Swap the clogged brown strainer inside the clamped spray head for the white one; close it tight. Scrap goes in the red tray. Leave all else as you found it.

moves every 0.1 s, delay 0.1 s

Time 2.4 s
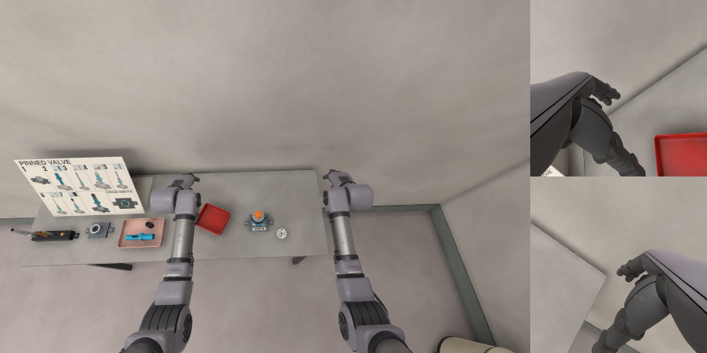C563 R562704339500600500495500600096t515488623i526605624m505606625r484606622l460602603e555651235 L430705334500600500505500400096t515512623i526395624m505394625r484394622l460398603e446650231

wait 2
Rr501490501l500498501
Rr504458494l505476507
Rr505437467l511447495
Rr503449447l512440467
Rr501478457l507462454
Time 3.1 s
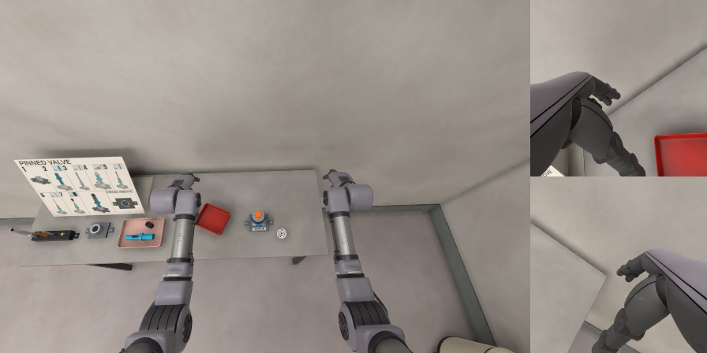C563 R562704339500600500495500600096t515488623i526605624m505606625r488562613l466574610e555651235 L430705334500600500505500400096t515512623i526395624m505394625r484394622l460398603e446650231

Rr500496479l501490466
Rr500499493l499502485
Rr500501495l500501494
Rr500501497l500500496 B500501503
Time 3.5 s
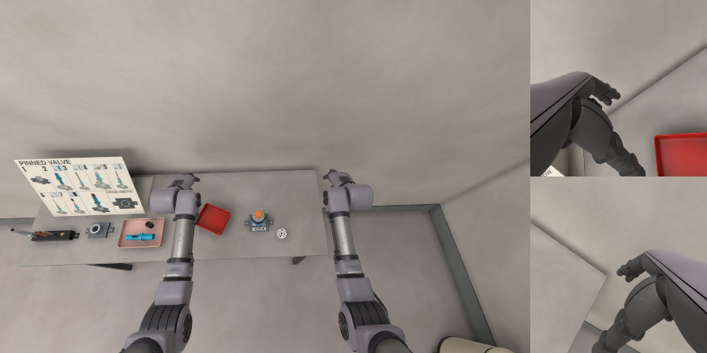C563 R562704339500600500495500600096t515488623i526605624m505606625r489539569l473538563e555651235 L430705334500600500505500400096t515512623i526395624m505394625r484394622l460398603e446650231

B500505512
B501510525
B501515539
B501519550
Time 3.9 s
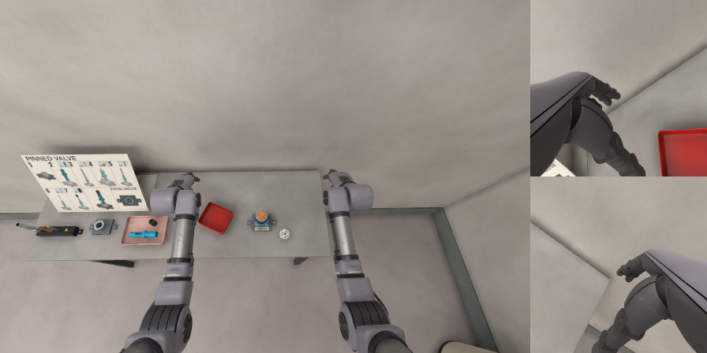C563 R562703338500600500495500600096t515488623i526605624m505606625r489540566l473538559e555650234 L430704334500600500505500400096t515512623i526395624m505394625r484394622l460398603e446649231

B500522559
B500525567
B501528574
B501530580
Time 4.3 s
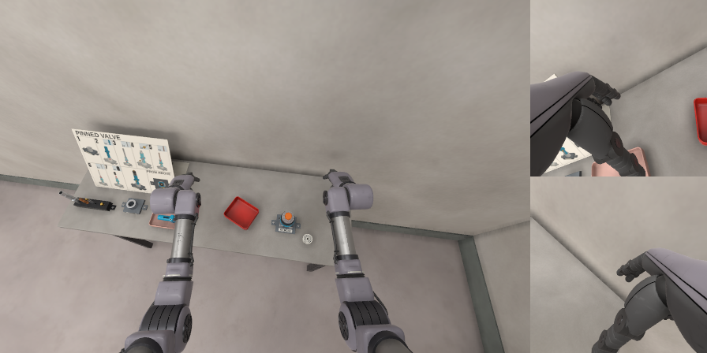C563 R556704338500600500494500600096t515488623i526605624m505606625r489540566l473538559e551650234 L425704333500600500506500400096t515512623i526395624m505394625r484394622l460398603e442649230

B500530580
B500530579
B500530579
B501528575
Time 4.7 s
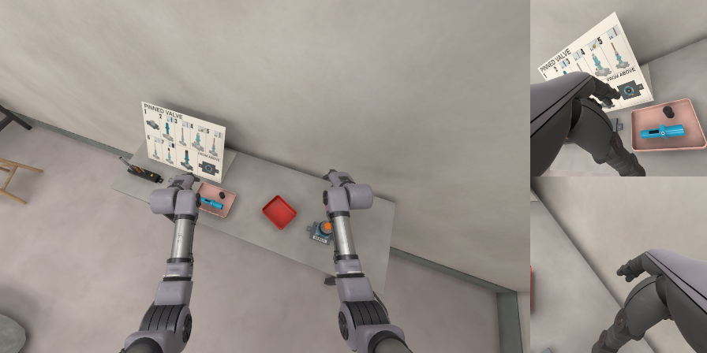C563 R552702341500600500491500600096t515488623i526605624m505606625r489540566l473538559e547648239 L421703331500600500509500400096t515512623i526395624m505394625r484394622l460398603e439648227

B501525567
B501522559
B500518549
B500514537
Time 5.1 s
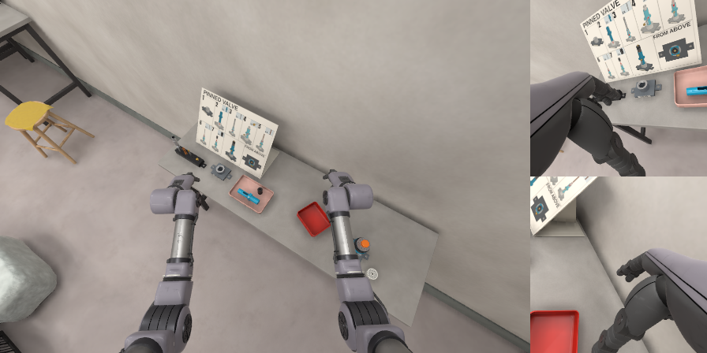C563 R561703338500600500495500600096t515488623i526605624m505606625r489540566l473538559e555650234 L429704333500600500505500400096t515512623i526395624m505394625r484394622l460398603e446649230

B500509524
B501504512
hold
hold
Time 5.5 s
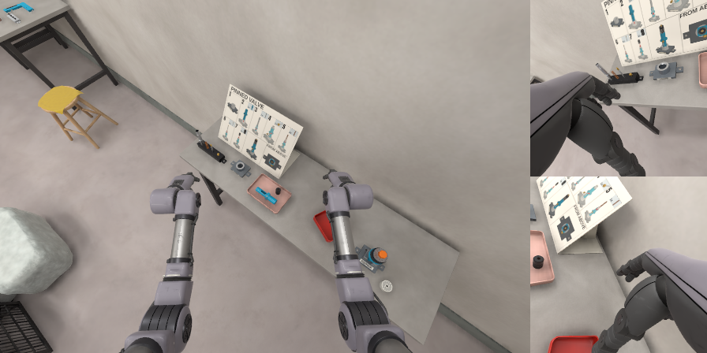C564 R564704335500600500496500600096t515488623i526605624m505606625r489540566l473538559e556650232 L432705333500600500504500400096t515512623i526395624m505394625r484394622l460398603e447650230

hold
hold
hold
R506499493500502500500t500501500i500499500m500499500
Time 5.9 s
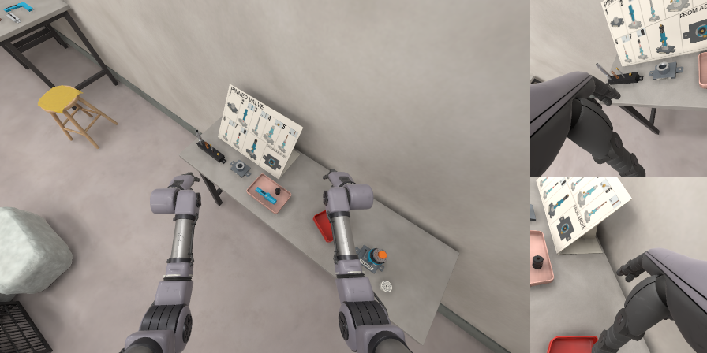C564 R564704335500600500497500600096t515488623i526605624m505606625r489540566l473538559e556650231 L432705333500600500503500400096t515512623i526395624m505394625r484394622l460398603e447650230

R513498484500505500500t500504501i500496501m500495500
R523498472500509500500t500507501i499493501m500492500
R530497463500511500500t500509501i499491501m500490500
R535497459500513500500t500511500i499490500m500490500
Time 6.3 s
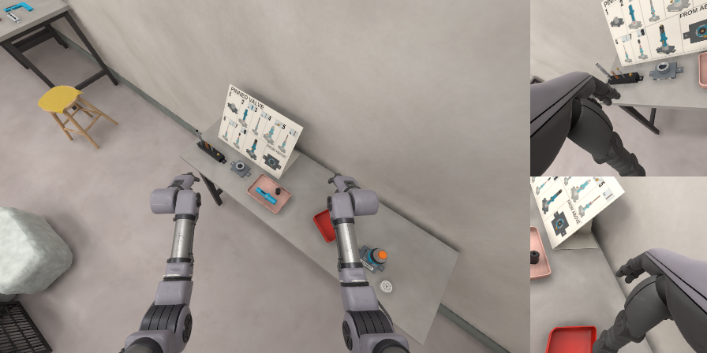C564 R569703329500600500504500600094t515492624i525601625m505602625r489540566l473538559e559652225 L432705333500600500503500400096t515512623i526395624m505394625r484394622l460398603e447650230

R536496457500514500500t500511500i499490500m500489500
R536496457500514500500t500511500i499490500m500489500
R536496456499513500500t500511500i499490500m500489500
R536496457499513500500t500506500i499491500m500495500
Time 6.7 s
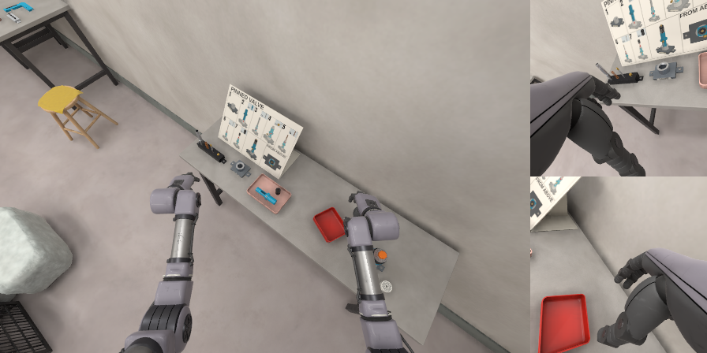C564 R584701311500600500523500597067t515505624i524588626m505588625r489540566l473538559e569654207 L432705333500600500503500400096t515512623i526395624m505394625r484394622l460398603e447650230

R537496456500514500500t500504500i500497500m500495500
R536496457500514500500t500504500i500497500m500496500
R535496458500513500500t500504500i500497500m500498500
R530496465500511500500t501522497i499487498m500490498r500500498l500500498
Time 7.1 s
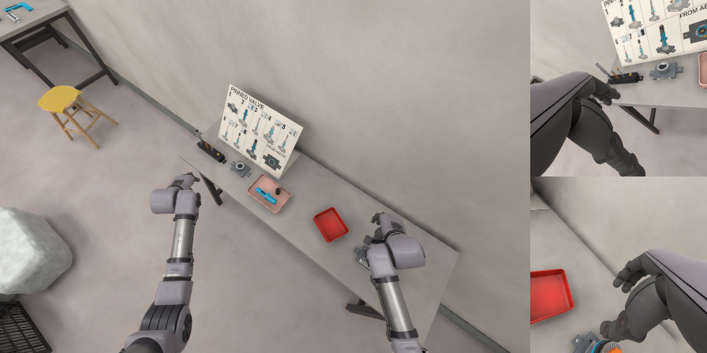C564 R599700293500600500542500591052t515513624i524580626m505580625r489540566l473538559e585649189 L433705333500600500503500400096t515512623i526395624m505394625r484394622l460398603e447650230

R524498471499509500500t500501500i500499500m500499500r500500499l500500501
R516499481499506500500l500500501
R510499488500504500500r500500501l500500501
R505499495
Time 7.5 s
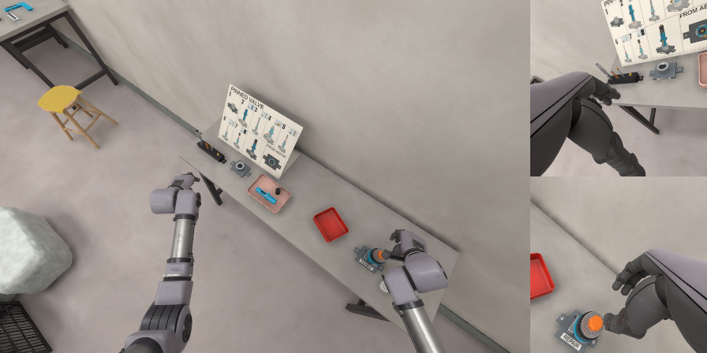C564 R609699281500600500553500585042t515519624i523576626m505577625r489540565l473538560e597641178 L433705333500600500503500400096t515512623i526395624m505394625r484394622l460398603e447650230

hold
R500500500
hold
hold
hold
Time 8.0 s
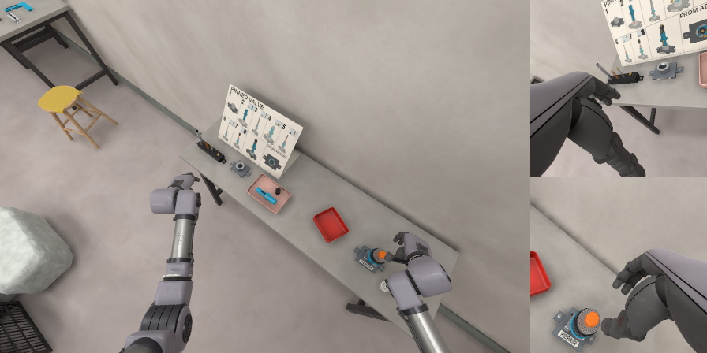C564 R611698279500600500555500584047t515515624i523578626m505578625r489540566l473538560e599639177 L433705333500600500503500400096t515512623i526395624m505394625r484394622l460398603e447650230

R502508500499517500500t500501500i500499500
R503516500499535499500t500510499i500495499m500495499r500500499l500500499
R501522500500546499500t500502500i500498500m500499500r500501500l500499500
R501524500500551499500t500506499i500496499m500497499r500500499l500499500
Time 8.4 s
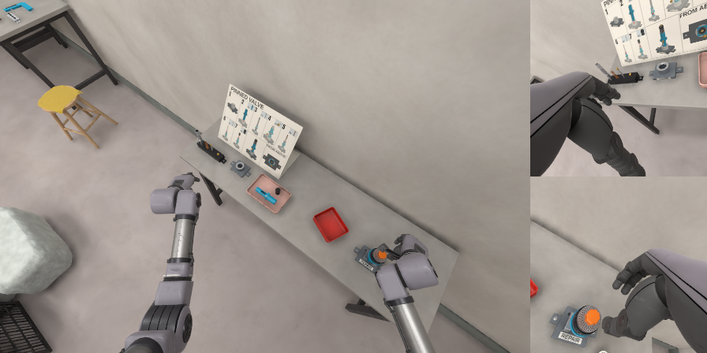C564 R612704279500600500583500556039t515521624i523575625m505575625r489540566l473537559e586647184 L432705333500600500503500400096t515512623i526395624m505394625r484394622l460398603e447650230

R502525499500553500500t500497500i500501500m500500501r500500501l500500501
R501524500500554500500
R502524500500554499500t500497501
R502524500499553499500
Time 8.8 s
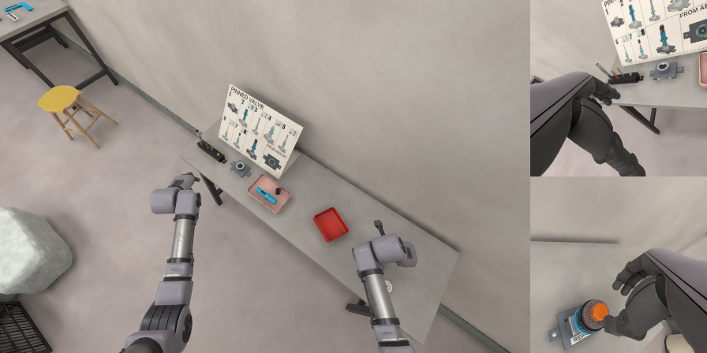C564 R613714279499600501599501484042t515519624i523575625m505576626r489540566l473537560e574653202 L433705333500600500503500400096t515512623i526395624m505394625r484394622l460398603e447650230

R501525500499554499500
R501523499499552499500
R500518499499543500500
R500513499499532500500
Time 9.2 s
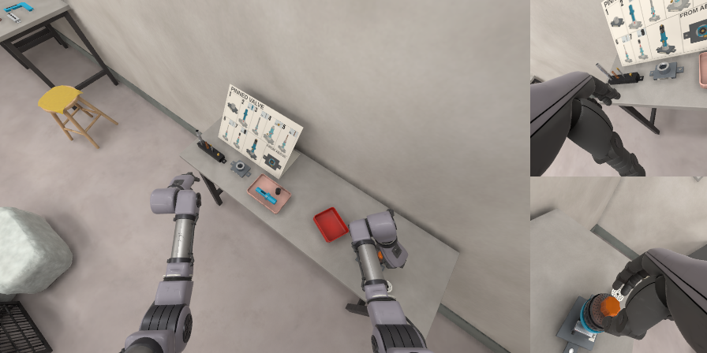C564 R613723279500600500565500424042t515518625i523575625m505576626r489540566l473537560e574651223 L433705333500600500503500400096t515512623i526395624m505394625r484394622l460398603e447650230

R500507500500518500500
R500503500500506500500
hold
hold
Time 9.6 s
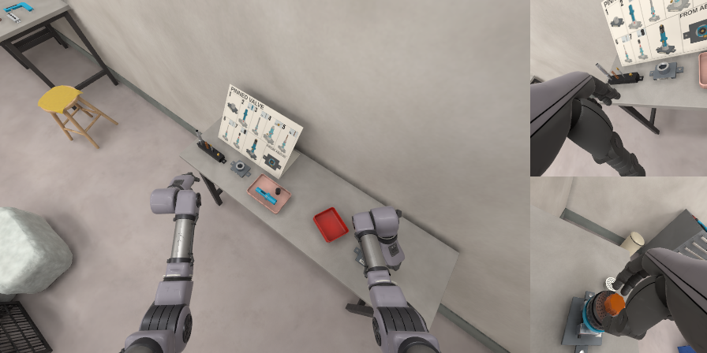C564 R613725279500600500551500414042t515518625i523575625m505576626r489540566l473537560e575650228 L433705333500600500503500400096t515512623i526395624m505394625r484394622l460398603e447650230

Rt500503499i500499500m500497499
R501501501t500506499i500495500m500494499
Rt500509500i499492500m500491500
Rt500510500i499490500m500490500
Rt500508500i500496500m500495500
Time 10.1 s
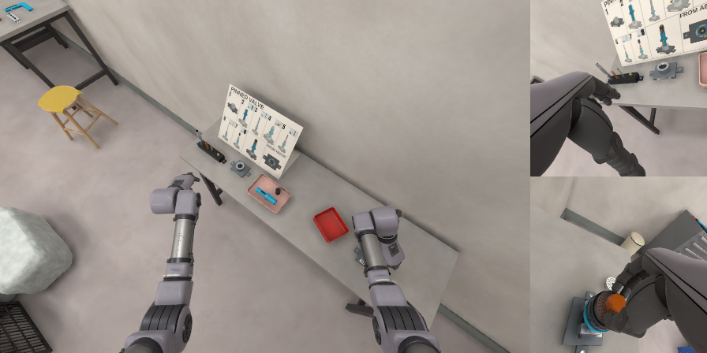C564 R613725279500600500552500414028t515525624i522569625m505568625r489540566l473537560e575649229 L433705333500600500503500400096t515512623i526395624m505394625r484394622l460398603e447650230

Rt500498500i500495500m500499500
Rt500505498i500498499m500496498r500500499l500500499
Rt502519494i499491497m500489496r500500497l500500498
Rt503532488i499486495m500484493l500500497
R500500500500499500500t504534486i499485495m500483493r500500497
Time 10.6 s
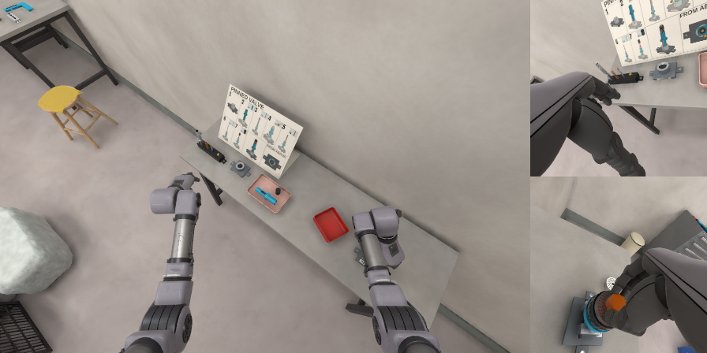C564 R613726279500600500552500414021t515528624i522563624m505565625r489540564l473537558e575649229 L432705333500600500503500400096t515512623i526395624m505394625r484394622l460398603e447650230

R500499500500494500500r500500497l500500497
R500499499500485500500t503529488i499488496m500484493r500500497
R500500499500467500500t503526491i499489497m500485494r500500497l500500498
R500500500500452500500t502527490r500500497l500500498
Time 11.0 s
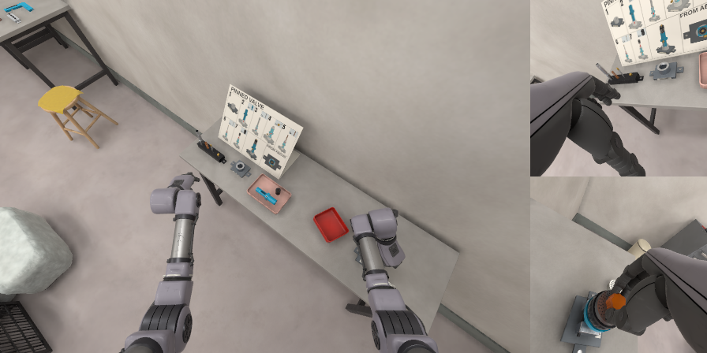C564 R613726279500600500564500423020t516529624i522563624m505565625r489540561l473537555e574650226 L432705333500600500503500400096t515512623i526395624m505394625r484394622l460398603e447650230

R499500500500443500500t502531488i499487496m500484493l500501498
R500500500500442500500t502532487i499486495m500483493r500501497l500501498
R499500499501440500500l500501498
R500499499501441500500t502532486
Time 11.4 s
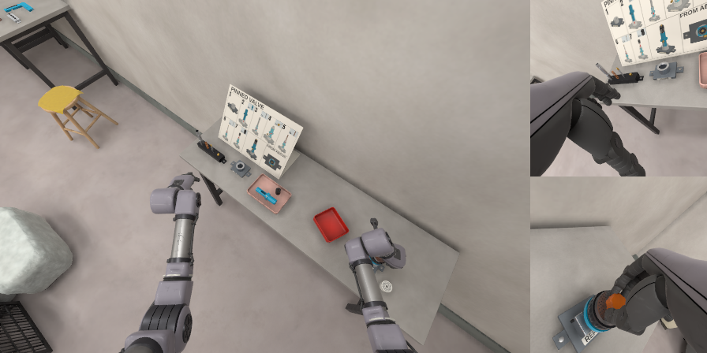C564 R613726279500600499600500502019t516529624i522563625m505564625r488541557l473538553e573653202 L432705333500600500503500400096t515512623i526395624m505394625r484394622l460398603e447650230

R500499499501442500500m500483492r500501499l500501499
R500500499501441500500
R500500499501442500500
R500499499500443500500
